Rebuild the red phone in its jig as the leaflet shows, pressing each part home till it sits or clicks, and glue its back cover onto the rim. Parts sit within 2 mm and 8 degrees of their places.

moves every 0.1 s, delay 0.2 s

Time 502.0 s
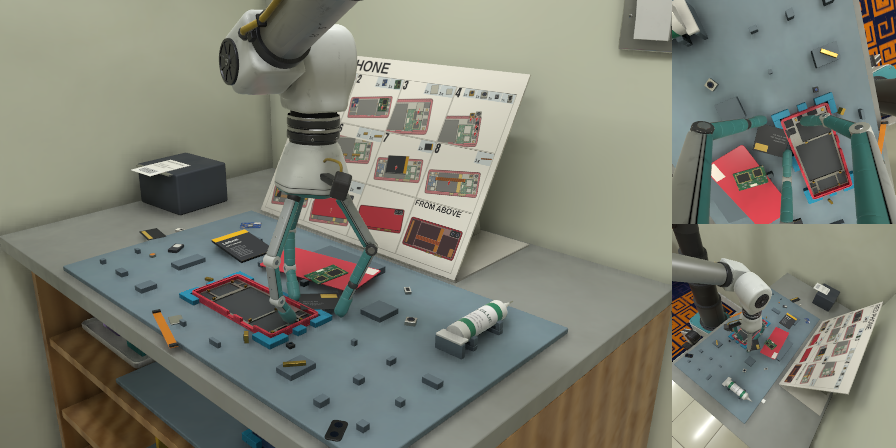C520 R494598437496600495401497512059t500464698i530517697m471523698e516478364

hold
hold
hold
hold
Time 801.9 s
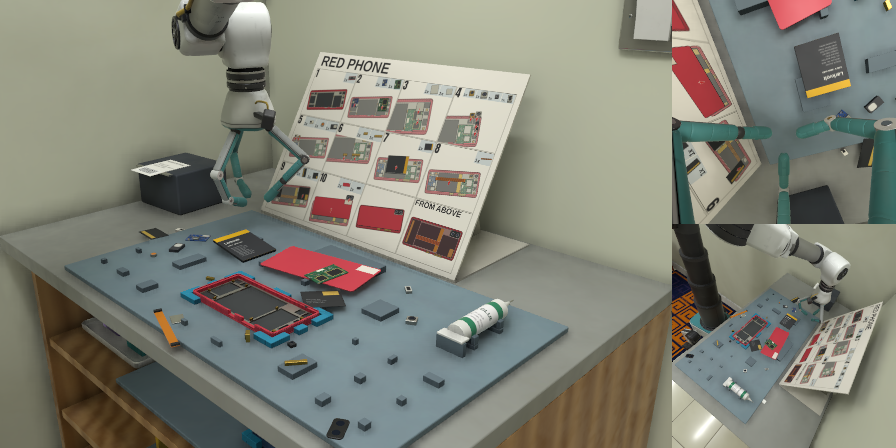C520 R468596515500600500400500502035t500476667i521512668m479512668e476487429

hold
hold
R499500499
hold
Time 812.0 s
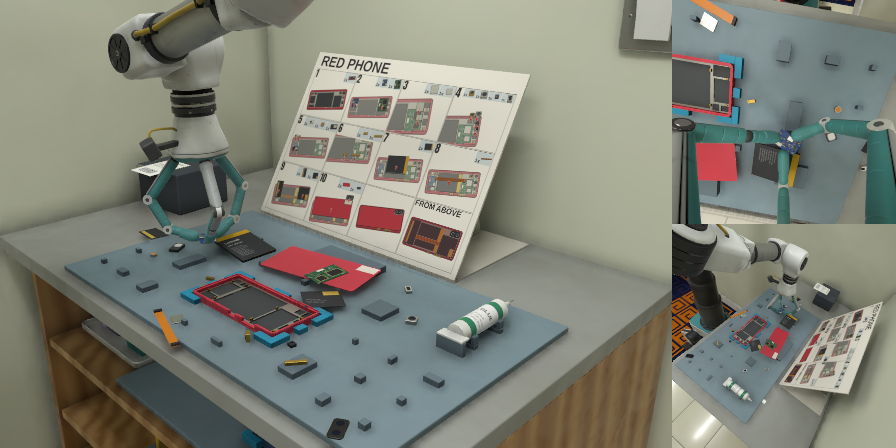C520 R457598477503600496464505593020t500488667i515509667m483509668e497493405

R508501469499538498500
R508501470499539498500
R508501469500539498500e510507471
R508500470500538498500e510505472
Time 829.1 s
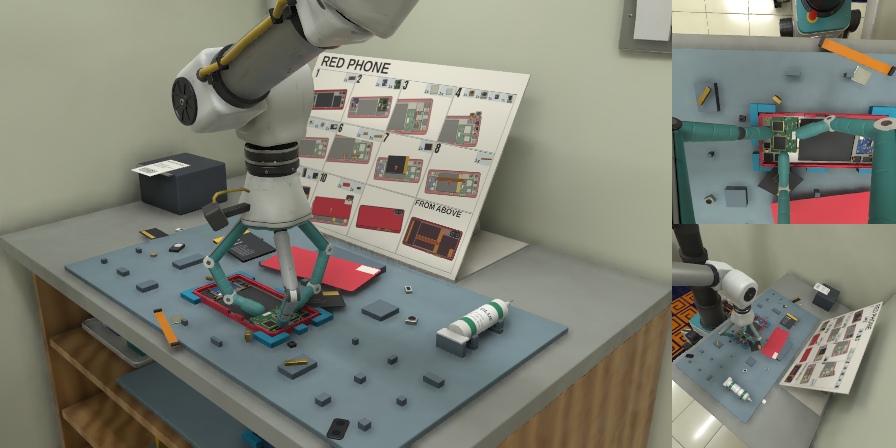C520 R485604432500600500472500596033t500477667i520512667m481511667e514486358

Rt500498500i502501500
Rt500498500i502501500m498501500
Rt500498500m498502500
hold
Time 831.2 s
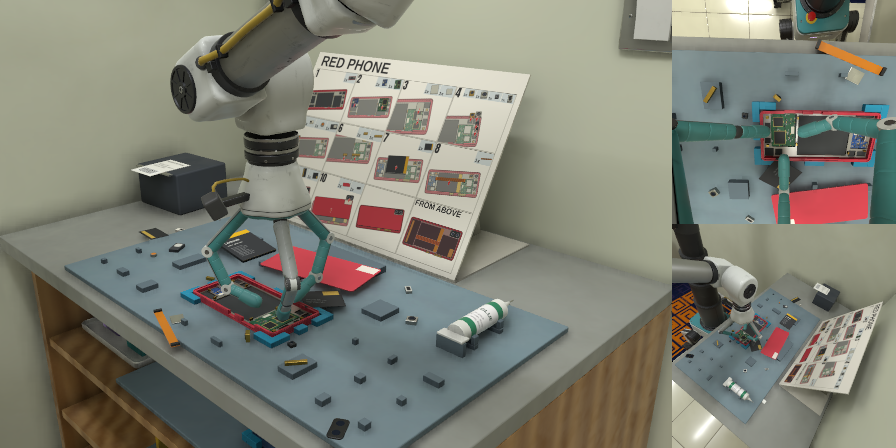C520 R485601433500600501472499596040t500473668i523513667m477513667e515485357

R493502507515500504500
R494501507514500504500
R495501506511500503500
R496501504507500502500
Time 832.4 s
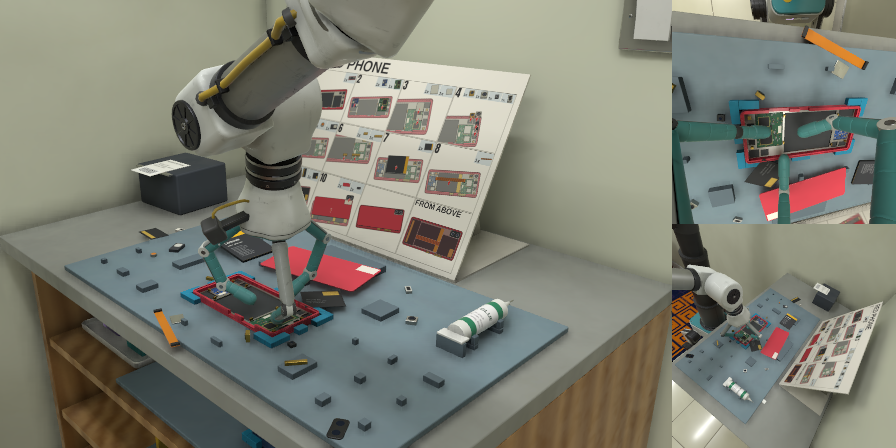C520 R483603438493597523473476593040t500474667i523513667m477513667e514487346

R496502503
R496502503
R496502503
R496502503
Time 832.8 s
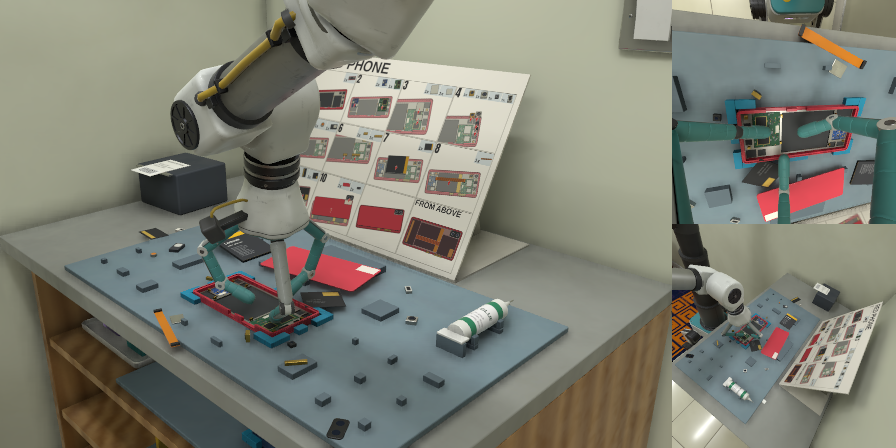C520 R482603439493597523473476593040t500474667i523513667m477513667e514488346

R497501502t500498501
R497500501
hold
R498499499
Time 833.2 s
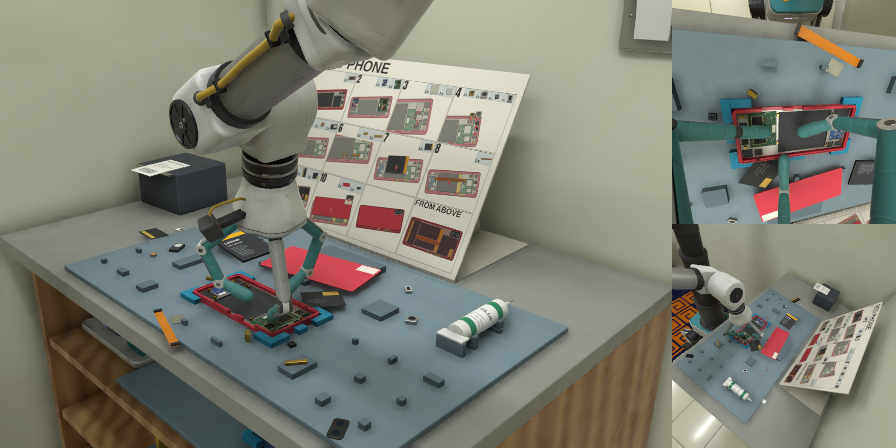C520 R482603440493597523473476593040t500474667i523513667m477513667e514488347

Rt500499501
hold
Rt500501500
hold
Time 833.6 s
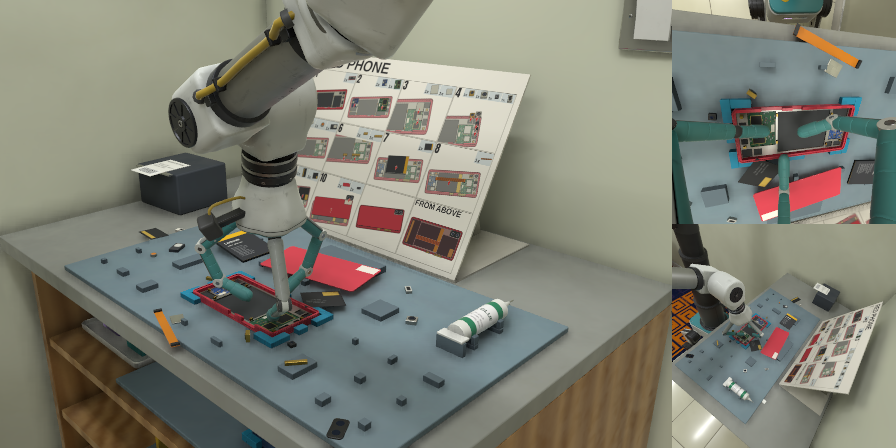C520 R481603440493597523473476593041t500472668i523513667m477513667e514488347

hold
R498499500
R499497499
R500494496
R501493492
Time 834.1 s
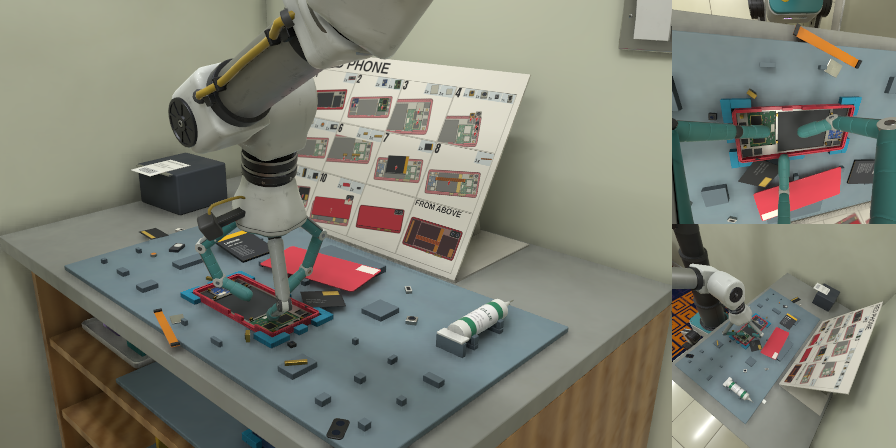C520 R481602440493597523473476593040t500473668i523513667m477513667e514488347

R503494485e502490490
R505497480e502489486
R505499480
R504501483
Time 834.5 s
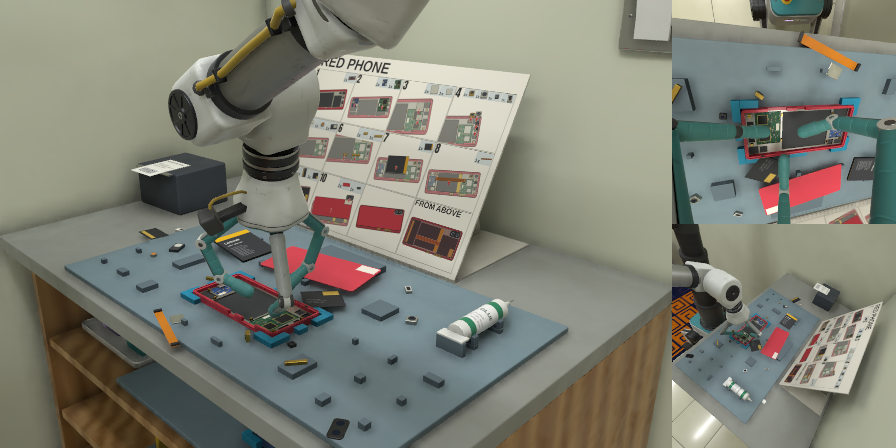C520 R482600437493597523473476593040t500473668i523513667m477513667e514486345

R501501489
hold
hold
hold
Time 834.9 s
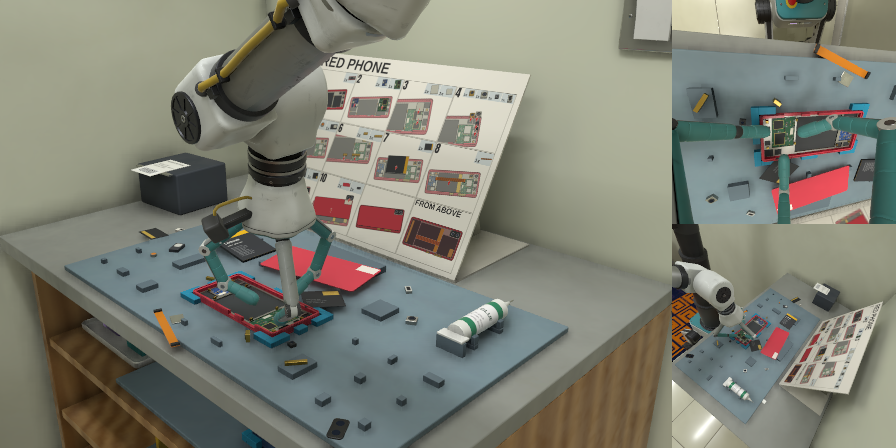C520 R484600432493597523473476593040t500473668i523513667m477513667e514484340

hold
R497501505
R496501510
R494502517
R493502520
R494504517
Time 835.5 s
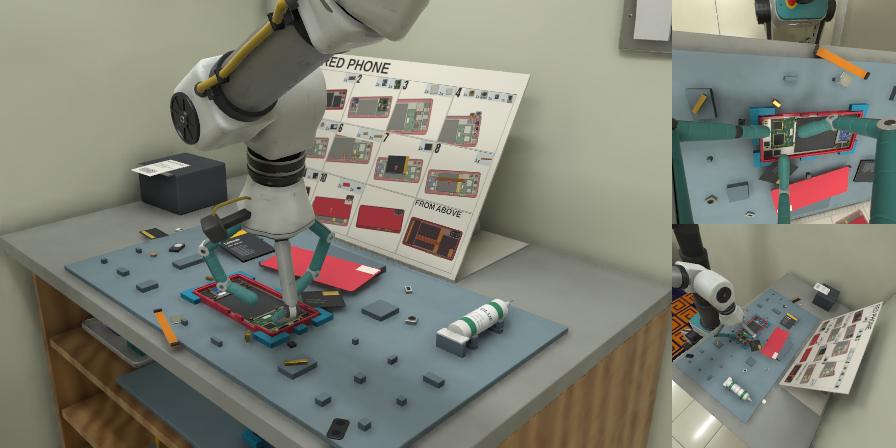C520 R484600433493597523473476593040t500473668i523513667m477513667e514484340

R495505511
R497506504
R498507501
R499507500
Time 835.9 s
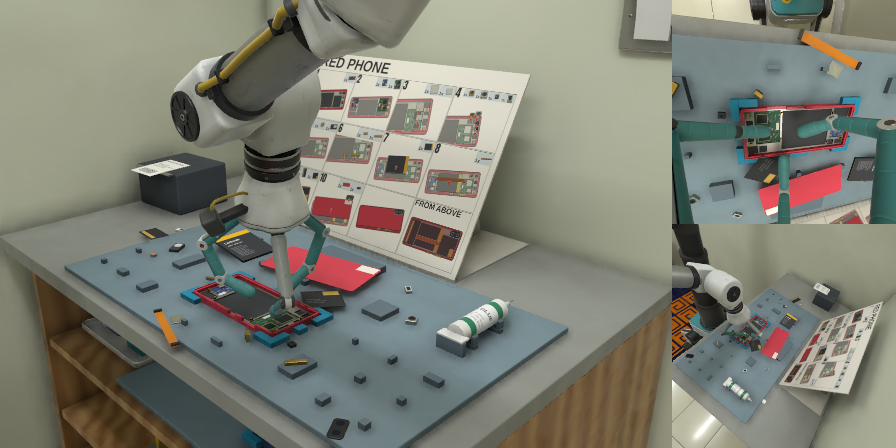C520 R482601439493597523473476593040t500473668i523513667m477513667e514486346

R499506500
R498504500
hold
hold
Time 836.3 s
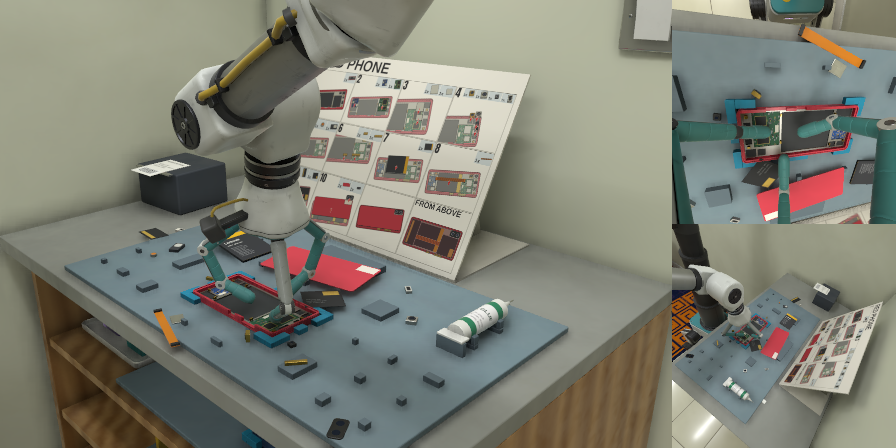C520 R482603439493597523473476593039t500474667i523513667m477513667e514487347

Rt500498501
hold
hold
hold
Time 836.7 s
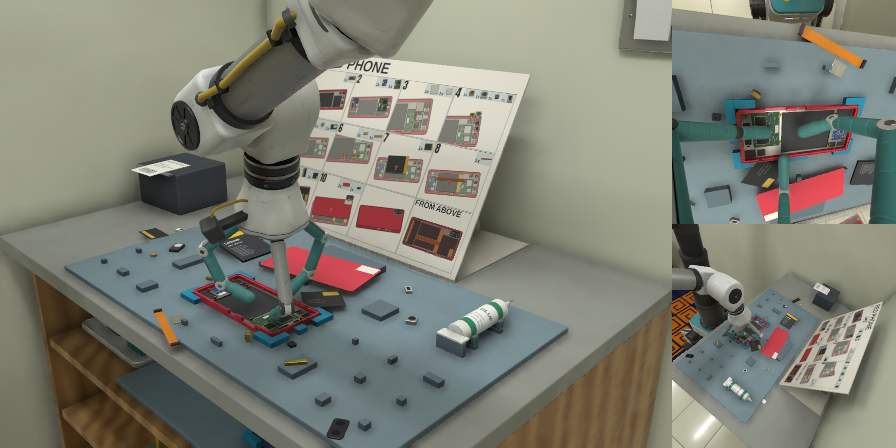C520 R482603439493597523473476593039t500475667i523513667m477513667e514487347

Rt500497502
hold
hold
Rt500497502
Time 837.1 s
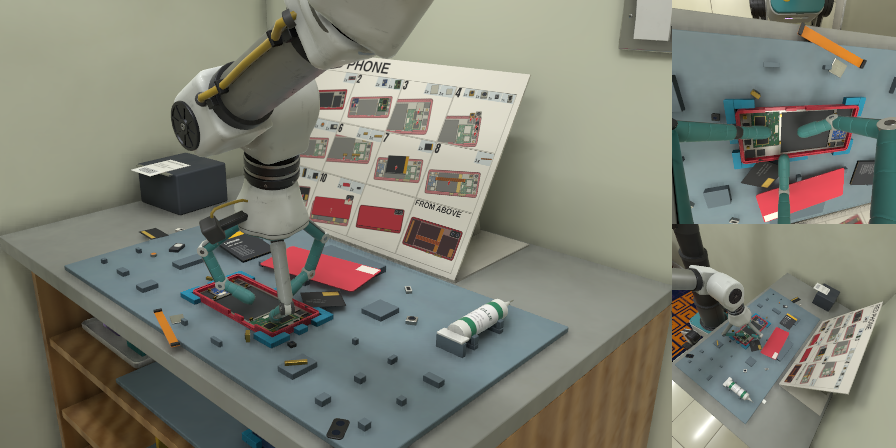C520 R482603439493597523473476593039t500475667i523513667m477513667e514487347

hold
R499501499
R499495499
R499486498t500496502
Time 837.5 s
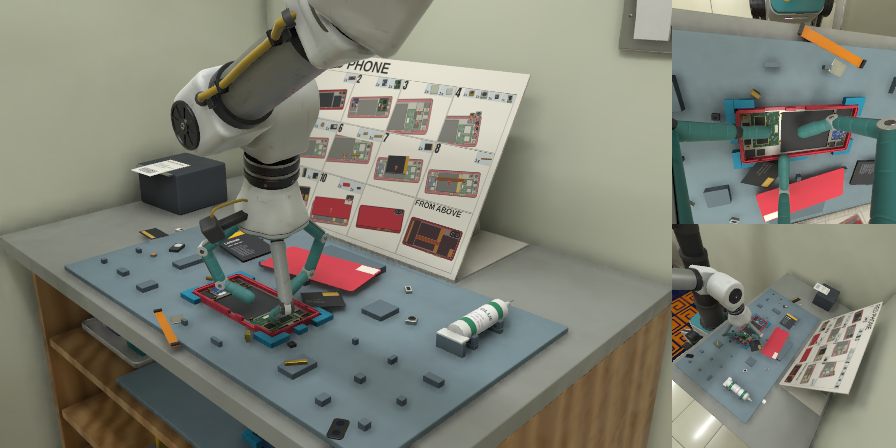C520 R482603439493597523473476593039t500474667i523513667m477513667e514487347

R498475499t500497502
R498467500500501500500t500498499i503502500m497502500
R500467505499504500500t500494511i507504513m492504513
R505471512497510501500t500489526i512507528m488507528e505486512
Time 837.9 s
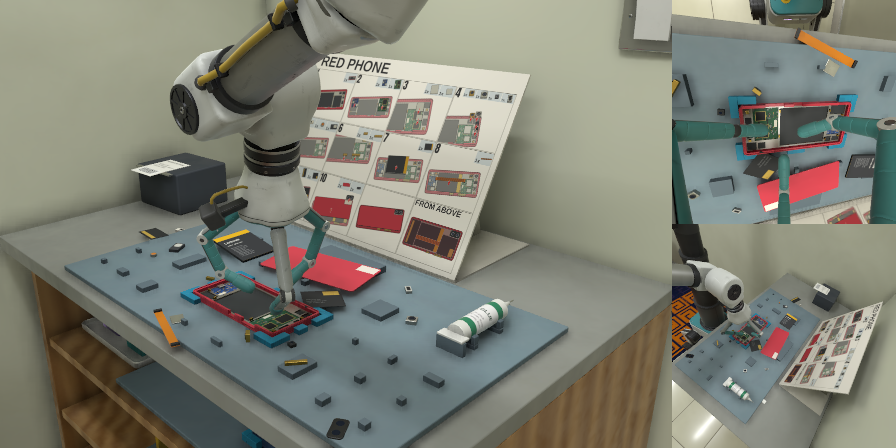C520 R482598439493597523474476593042t500470669i523513667m477513667e514486346

R511482524494519502500t500490526i508505526m492504526e504493528
R516490535492528502500t500485516i510506515m491505515e502500543
R520497542491534502500t500487506i511506506m489506506e499505552
R521499545491537501500e497506555
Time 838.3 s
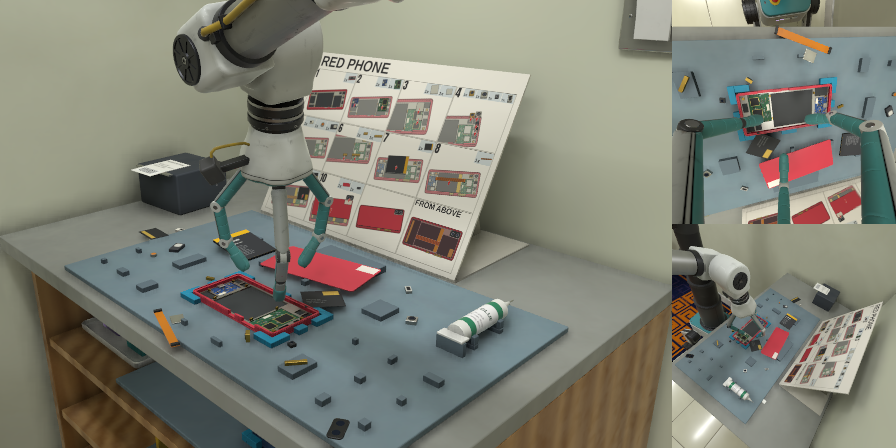C520 R485589443495598521487479597072t500457696i536521696m464521696e516481347

R521500545491537501500m495503501
R521499544492536500500
R518499540493532499500
R515500533495527498500
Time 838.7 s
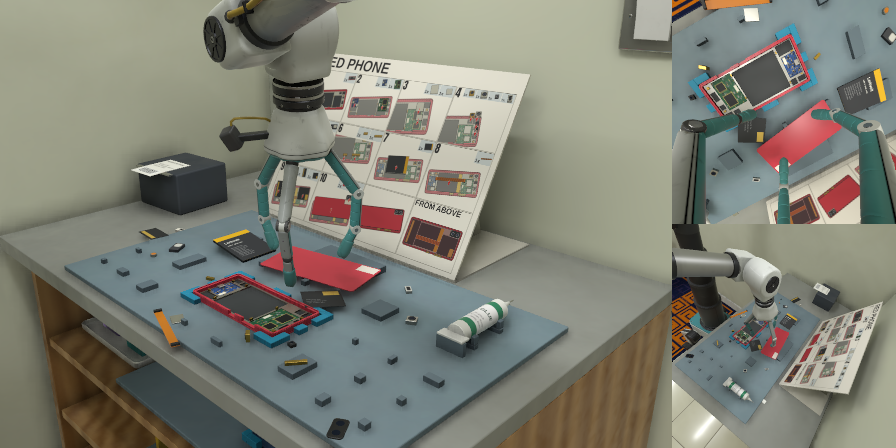C520 R493589458499599511528489595095t500446700i547527700m454527700e515483364

R510500523496520498500
R507500515498514499500
R503500508
R501500503500503499500
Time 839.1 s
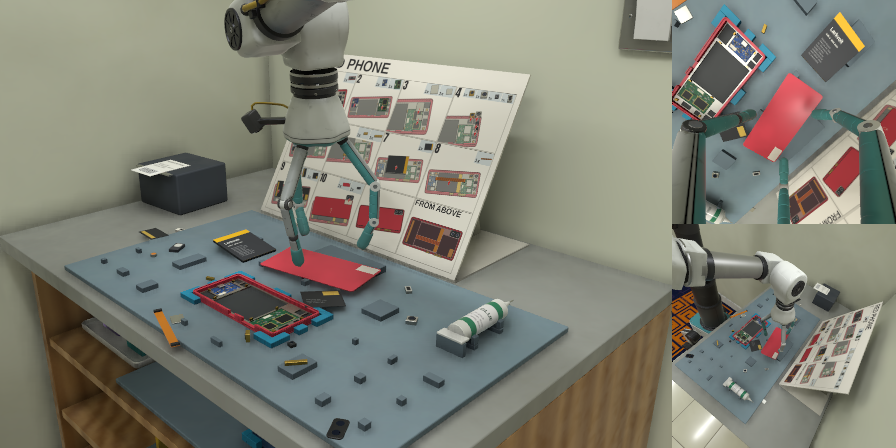C520 R498589468503600504555495583095t500446700i547527700m454527700e512485378

hold
hold
hold
hold
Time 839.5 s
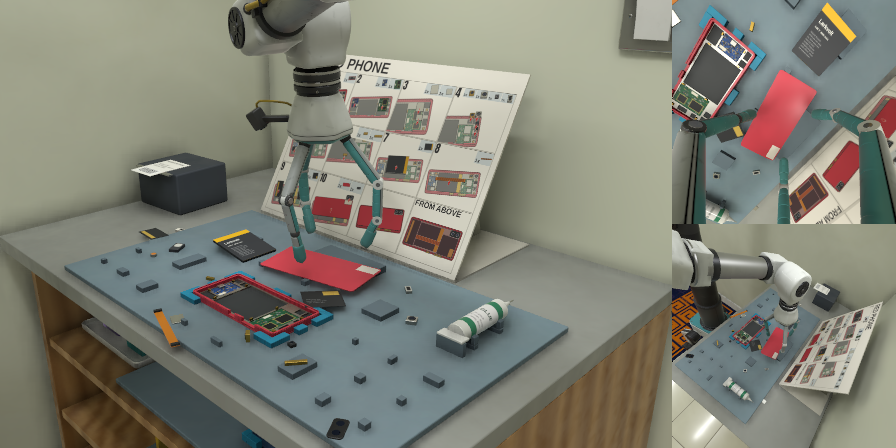C520 R499589470504600504559495581095t500446700i547527700m454527700e511486380

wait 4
R498506500
R498512499499500500500
R498516499
R498515499
R498513499
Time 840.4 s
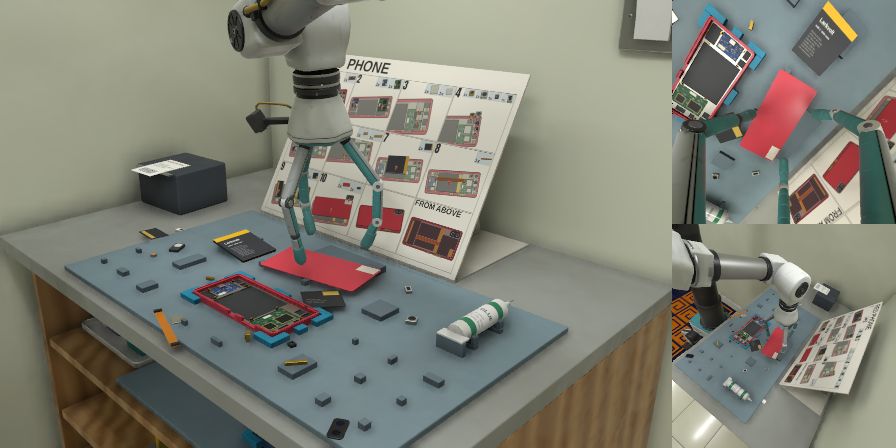C520 R499590470504600504558495581095t500446700i547527700m454527700e511486381

R499510499
R499507499
hold
hold
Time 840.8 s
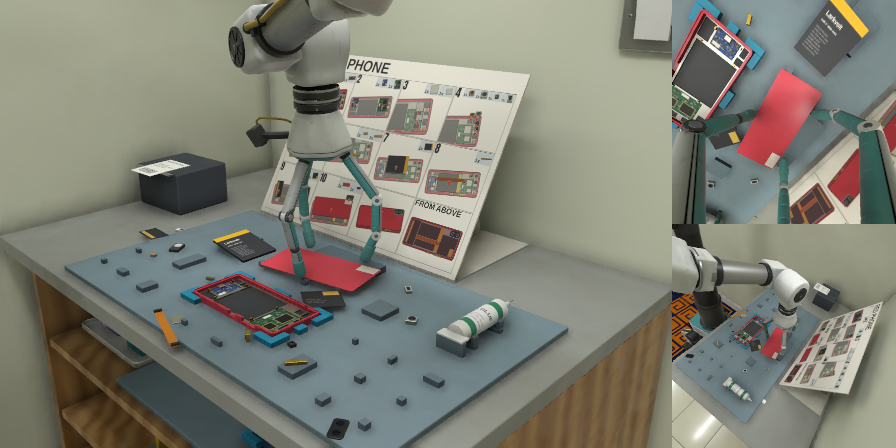C520 R499595469504600503558496581095t500446700i547527700m454527700e509489382

hold
Rt500504500i496498500m504498500
hold
Rt500505500i496498500m504498500
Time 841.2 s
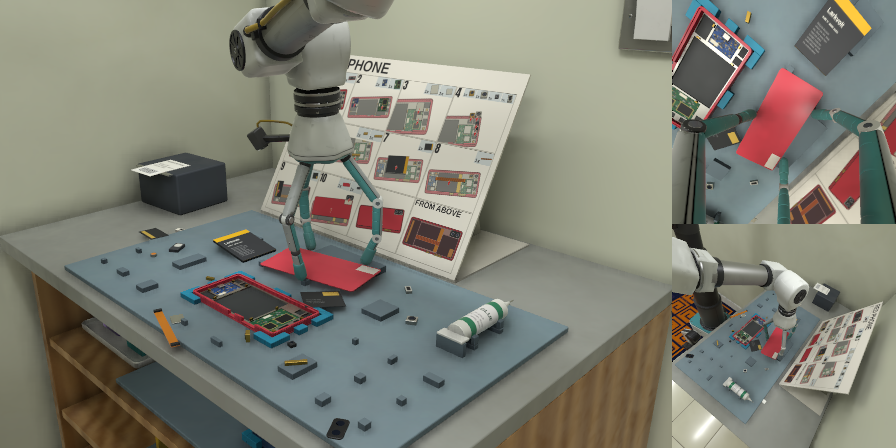C520 R499595469504600503558496581095t500446700i547527700m454527700e509489382

Rt500501500i499499500m501499500
Rt500505499i493496499m507496499
Rt500506499i492495499m508495499
Rt500506499i491495499m507496499
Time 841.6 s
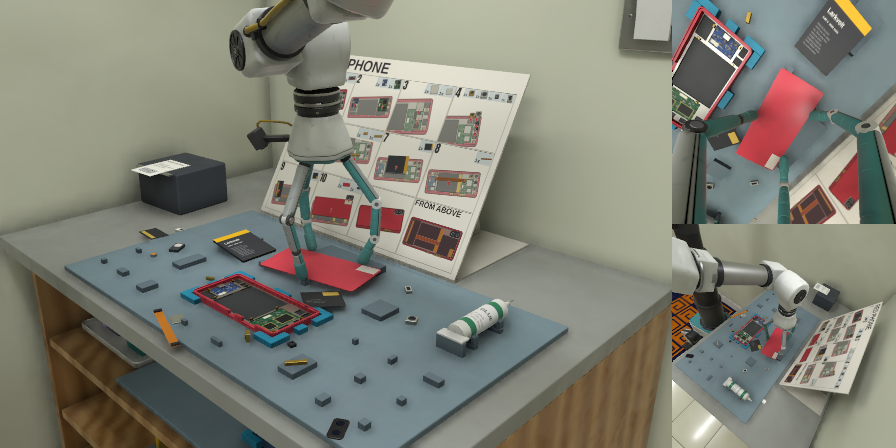C520 R499595469503600503558496581088t500449700i543525700m457525700e509489382

Rt500507500i490494499m506496500
R499501499m505495500
hold
Rm505495500
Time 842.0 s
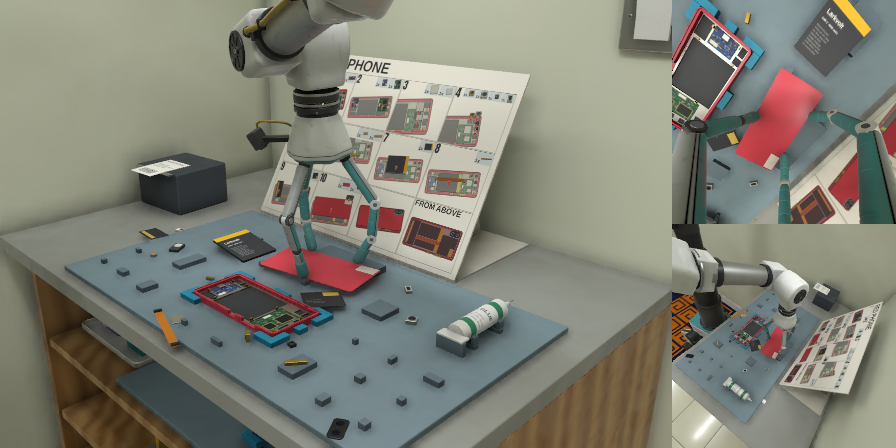C520 R499595470503600503558496581080t500452699i542525699m463523699e509489382

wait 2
R499500499
R499498499
R499495499e500496504
R498492500e501494504
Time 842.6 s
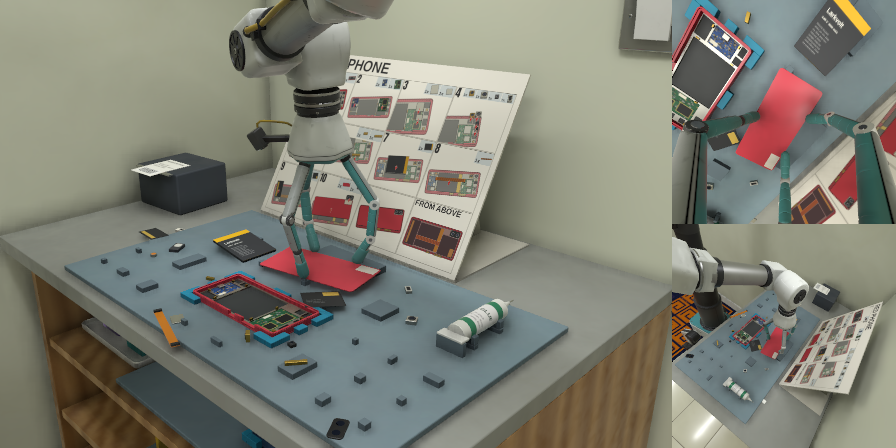C520 R499595469504600503559496581076t500452699i536523699m465523700e509489382

R498490500
R498490500
R498491500
R498493500
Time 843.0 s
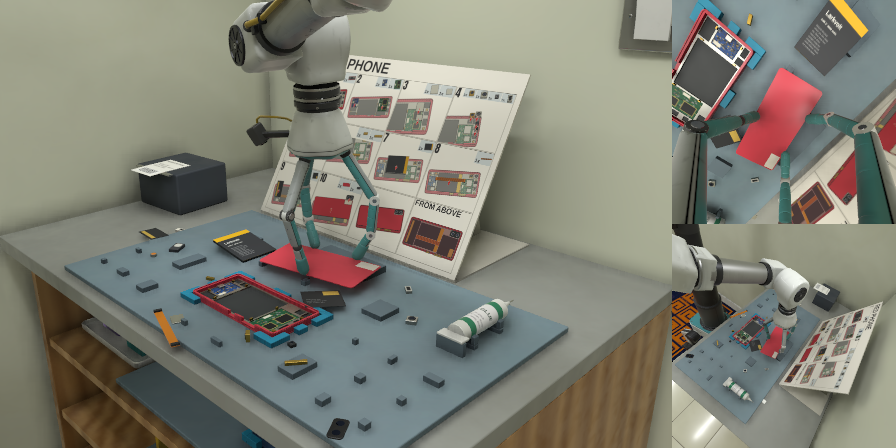C520 R499593469504600503558495581075t500452699i536523699m465523700e510487381

hold
hold
hold
hold
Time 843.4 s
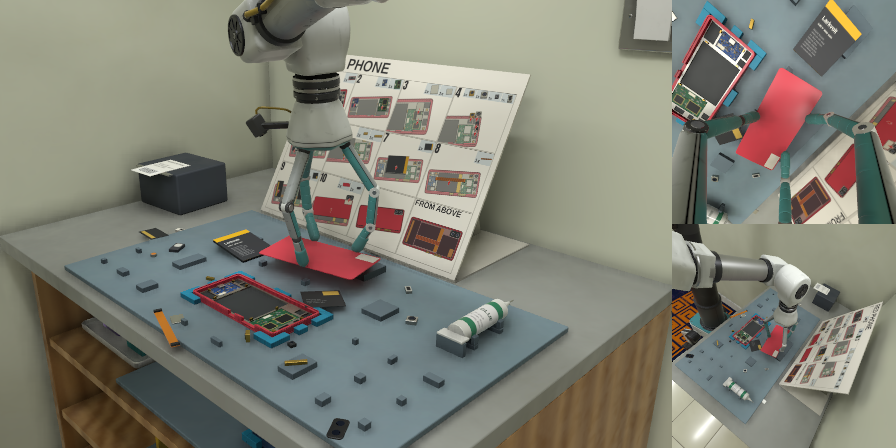C520 R499591469504600503559495581075t500452699i536523699m465523700e511486381

R505500504499503501500
R513501509499506502500
R522503515498511503500
R527505518497513504500
R523505515497511503500
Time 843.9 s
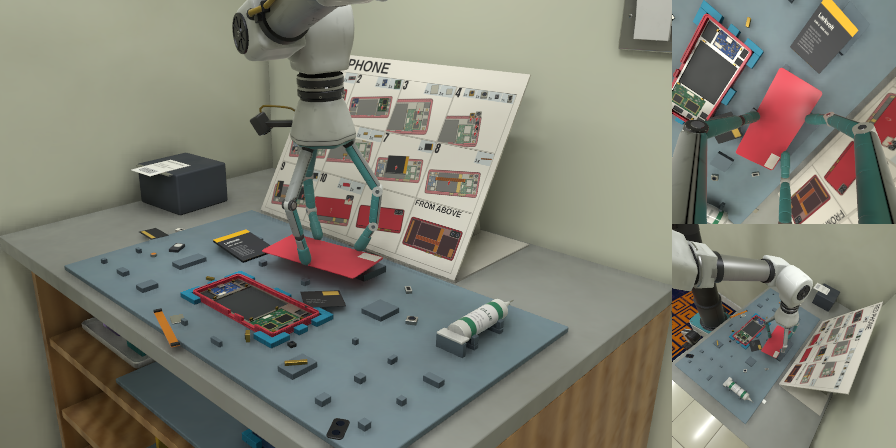C520 R500591471503600502561497579075t500452699i536523699m465523700e510486382

R515505511498508502500
R506506505
R502506501
R499507500
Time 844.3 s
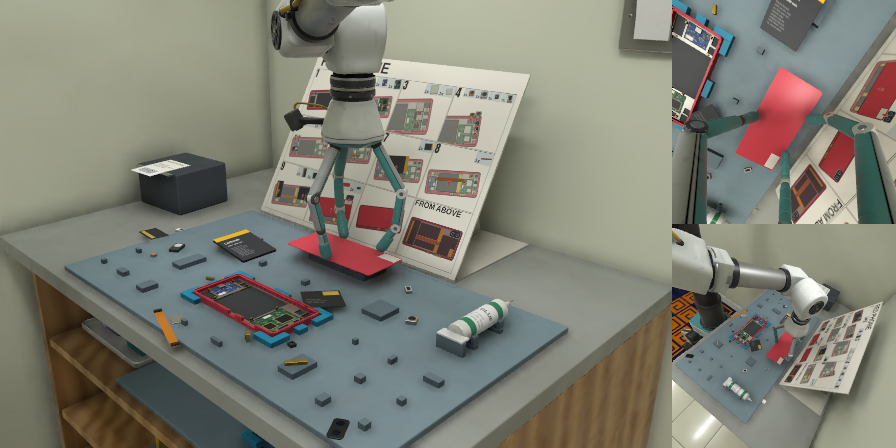C520 R508592476499600499570502571075t500452699i536523699m465523700e508487389

R499506499
R498505499
Rm503495499
Rt500504500i500498500m500497499
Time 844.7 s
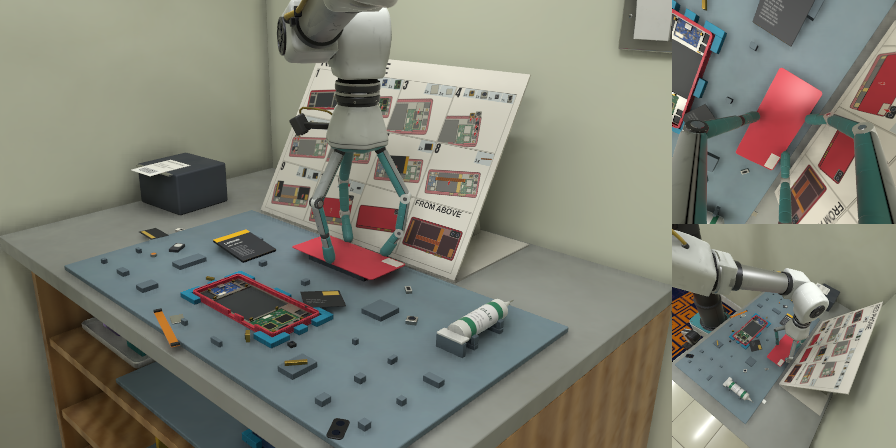C520 R509595476499600499571502570075t500452699i536523699m465523700e507488390

Rt500499500i506501501m493501500
Rt500495500i510504500m489504500
Rt500495500i510504500m489504500
Ri506503500
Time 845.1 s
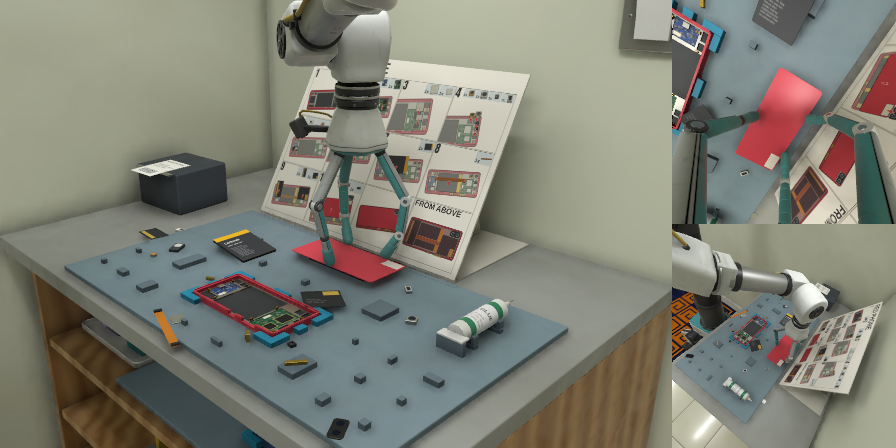C520 R509595476499600499571502570077t500452699i537523699m464523699e506489390

Ri502501500m498501500
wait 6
R498499499
hold
hold
hold
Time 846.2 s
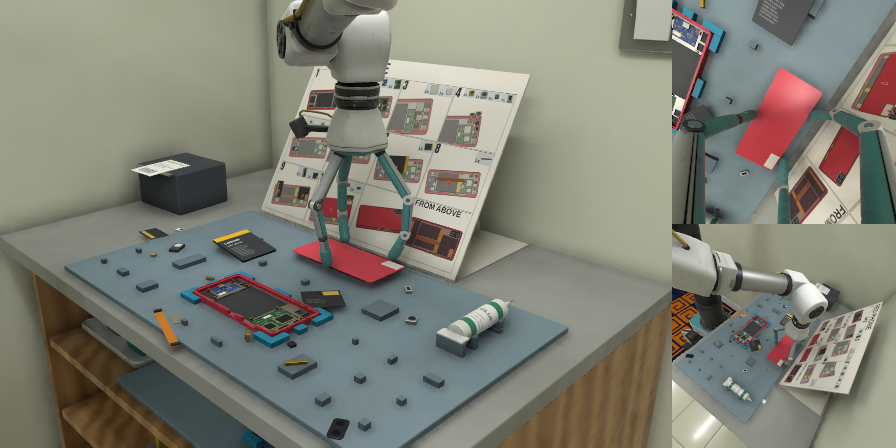C520 R509595476499600499571502570094t500447699i546527699m453527699e507489390

hold
R498494498500499500500t500506500i495497500m505497500
R497489496500496500500t500511499i490494499m510494500
R495488488500487500500t500512493i490494494m510494495e505491494
R491493479500477500500t500505496i497498500m503499499e507493487
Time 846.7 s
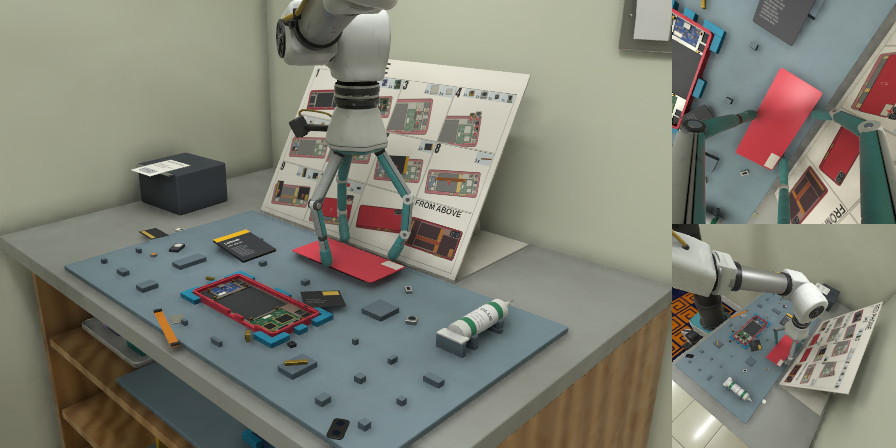C520 R509595476499600499571502570092t500448699i545526699m454526700e507488389

R490498471500469500500t500507498i492495500m508495500e509493480
R488500468501464500500t500502498i498499498m503499498e510494477
R488500467501463500500t500504499i493496497m507496498
R487500466500462500500t500502499i496498498m504498498
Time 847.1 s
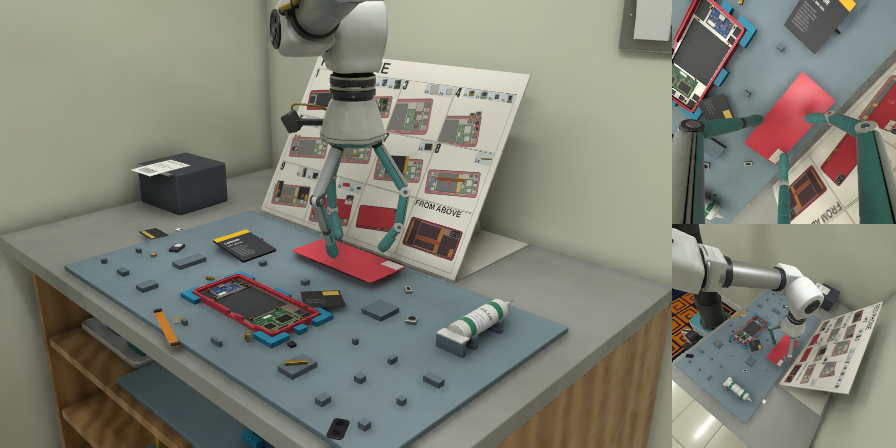C520 R507592471499600499555502584069t500460695i536520698m464521698e510485384

R487500466500462500500t500499495i502501494m498501494
R487501466500462500500t500499500i501501500m498501500
R488501467500463500500t500502499i498499499m501499499
R488501469500465500500t500499498i502501497m499501496
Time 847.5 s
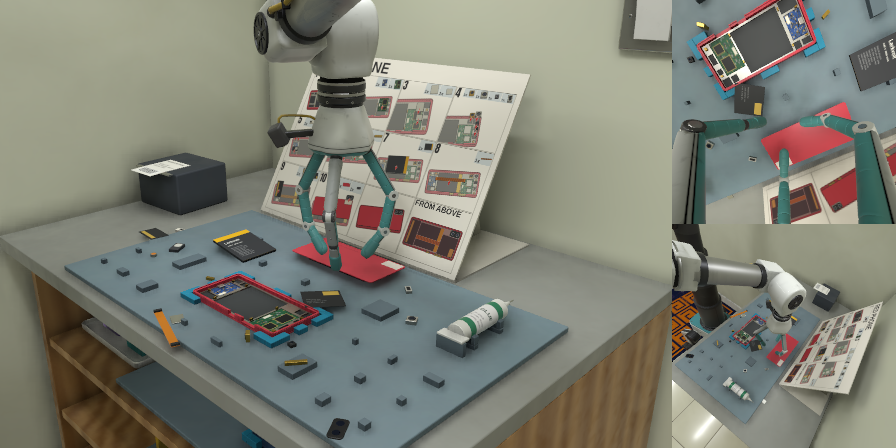C520 R504592460500600500515500599056t500464692i529517693m471517694e513483375

R489501472500469500500m498501495e504493484
R491501477500474500500
R493504484500483500500
R496507491500490500500
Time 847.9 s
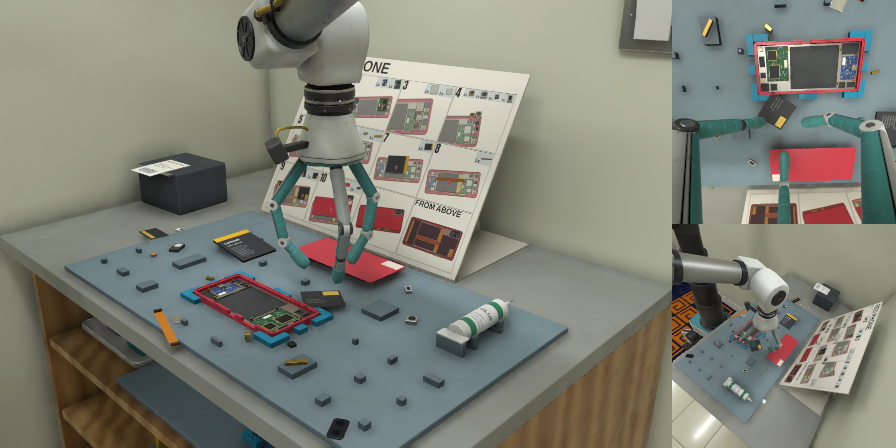C520 R501592449500600500474500596061t500462689i532518689m468518689e515481366

R497507496
hold
hold
hold
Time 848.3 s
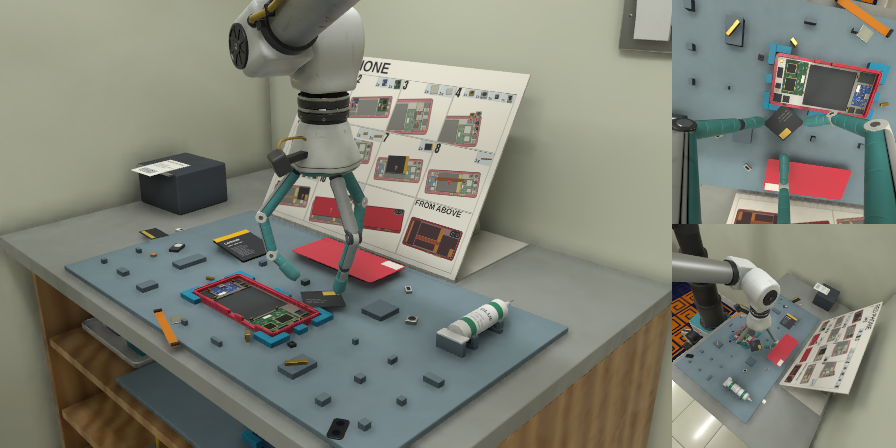C520 R499593445500600500459500591064t500462689i533519689m467519689e516480363

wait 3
R499497500
R499494500
R499493500
R498494499
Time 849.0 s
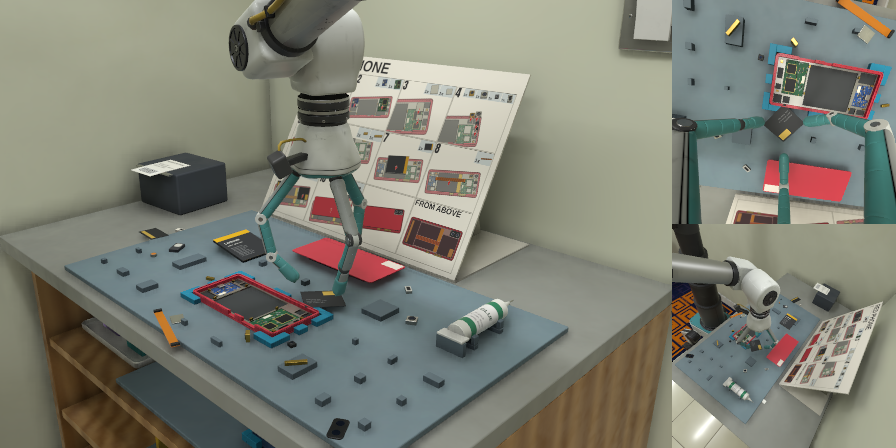C520 R499593445500600500459500591064t500462689i533519689m467519689e516480363

R498496499
hold
hold
hold
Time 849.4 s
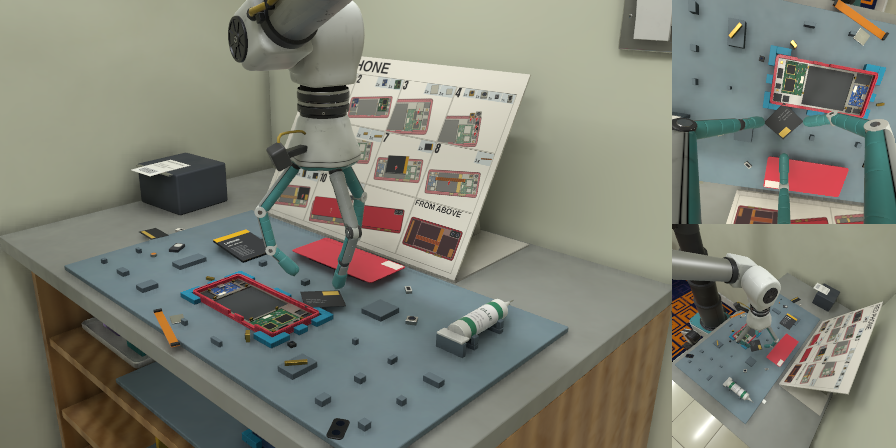C520 R499591445500600500459500591064t500462689i533519689m467519689e516479363

hold
Rt500492504i507504504m493504504
Rt500476510i523513511m478513510
Rt500459511i535520511m465520511
Rt500456506i532519506m467519506
Ri525515500m474515500
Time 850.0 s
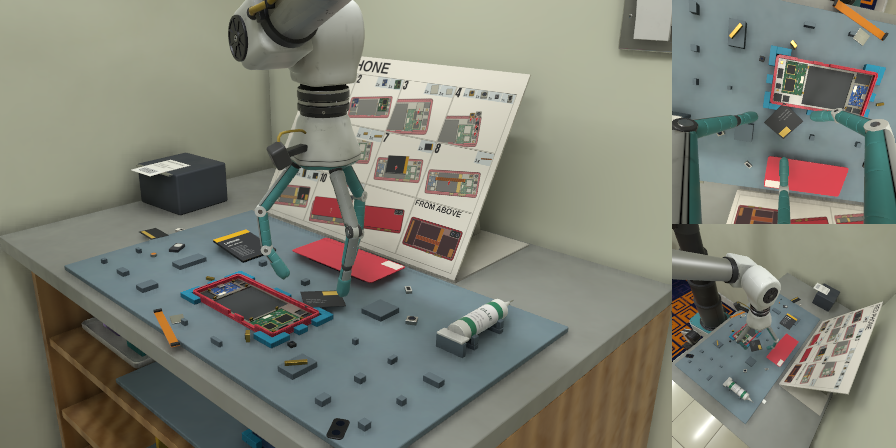C520 R499591445500600500459500591103t500442697i551529698m450529698e516479363

hold
Rt500496499
hold
Rt500501499i498498500m502499500
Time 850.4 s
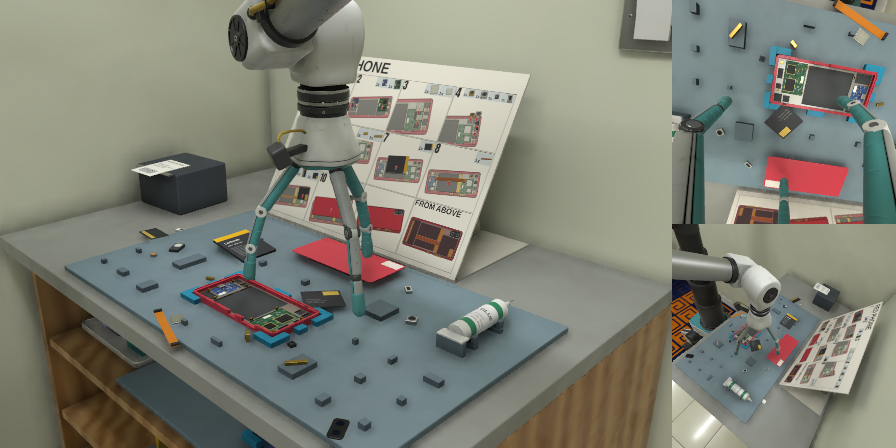C520 R499591445500600500459500591175t500404700i583548700m417548700e516479363

R499504499500500499500t500508500i493496500m507496500
R499507499t500512500i490494500m510494500
R499510499t500512500i490495500m510494500
R499510500t500511500i490495500m510494500
R498507500t500512500i491495500m510494500
Rt500512500i491494500m510495500
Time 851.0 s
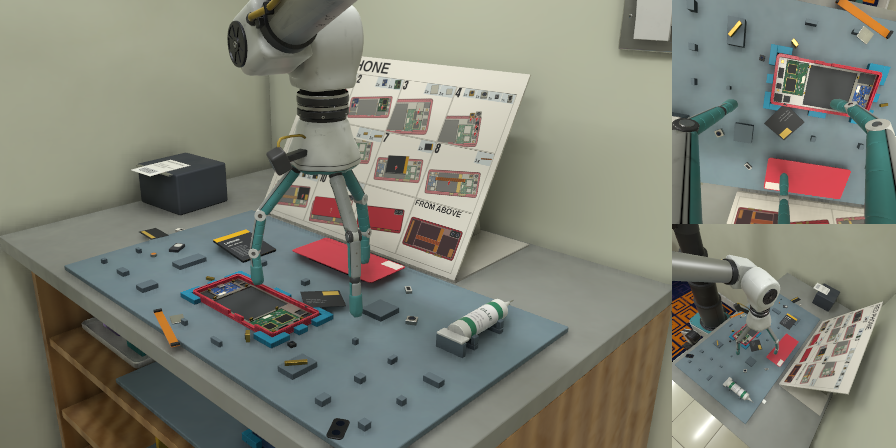C520 R499593445500600500459500591154t500417700i572542700m428542700e516480363

Rt500511500i491494500m510494500
Rt500512500i491494500m510494500
Rt500512500i490495500m510494500
Rt500512500i490495500m510494500
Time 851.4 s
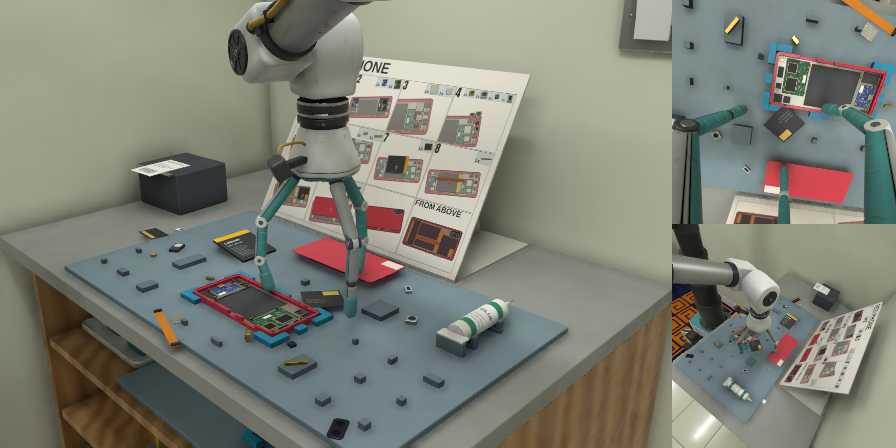C520 R499594445500600500459500591124t500433700i560534700m441534700e516481363

Rt500512500i490494500m510494500
Rt500512500i490494500m510494500
Rt500512500i490494500m510494500
Rt500510500i490494500m510494500
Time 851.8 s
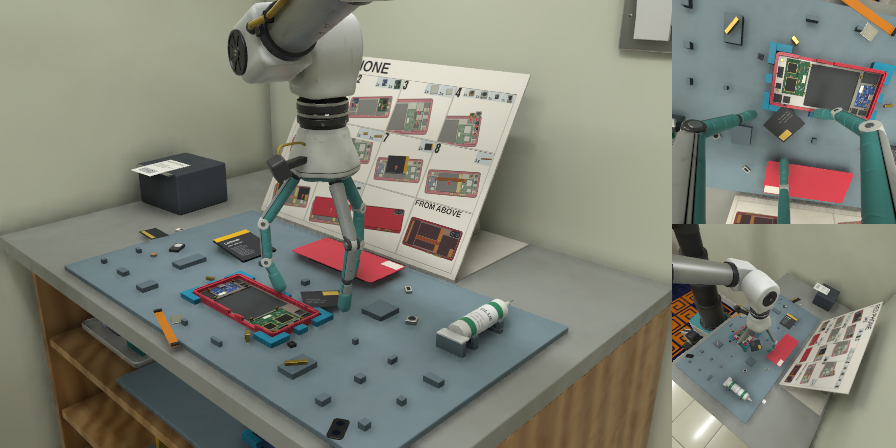C520 R499594445500600500459500591093t500449700i547527700m454526700e516481363

Rt500505500i491495500m504498500
Rt500503500i495497500m505498500
Rt500503499i498499499m503498499
Rt500507499i494496499m508495499
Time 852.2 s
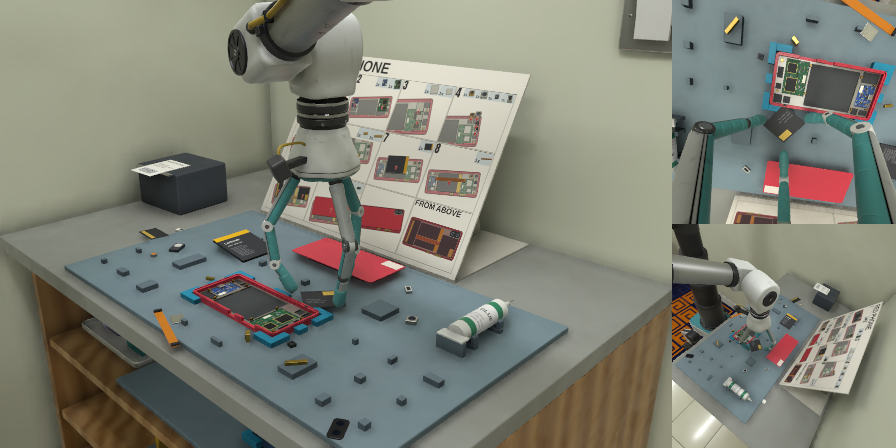C520 R499594445500600500459500591065t500462700i535520700m465520700e516481363

Rt500499500i499500500m501499500
Rt500497501
hold
Ri501500500
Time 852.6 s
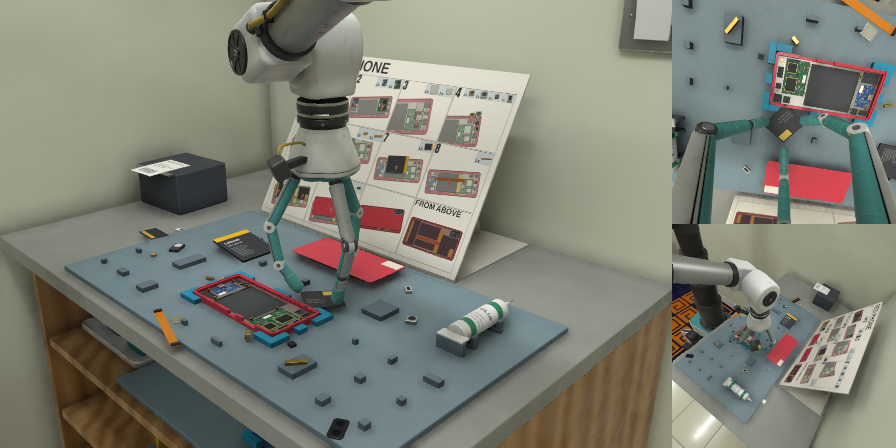C520 R499594445500600500459500591054t500467699i529517699m471517699e516481363

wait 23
Rt500499500i502501500m498501500
hold
Rm498501500
hold
hold
R499502499
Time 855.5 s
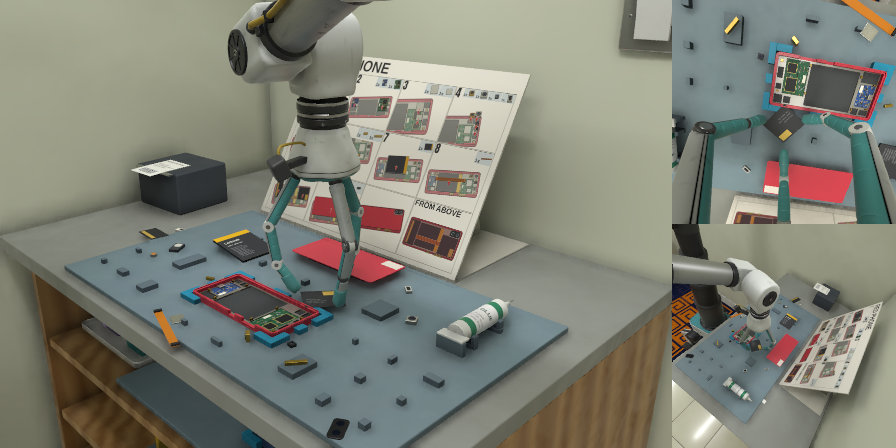C520 R499594445500600500459500591063t500462700i533519699m467519699e516481363

R499505499
R499507499
R498507500
R498507500
R498506500
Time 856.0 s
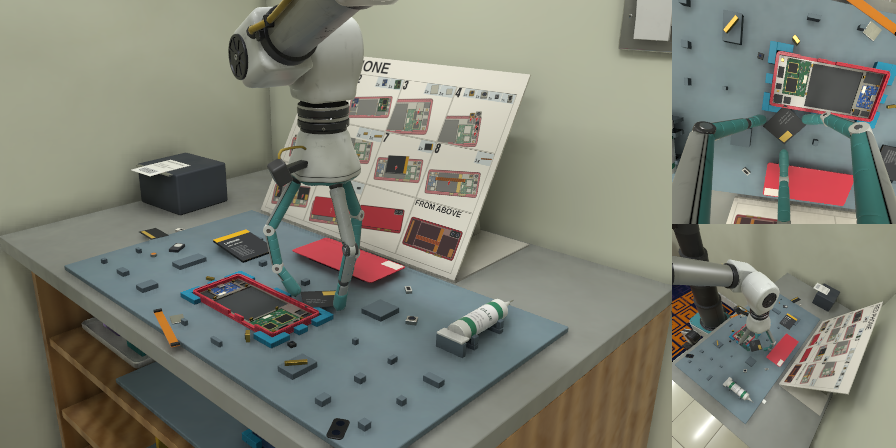C520 R499596445500600500459500591063t500462700i533519699m467519699e515482364

hold
hold
hold
hold
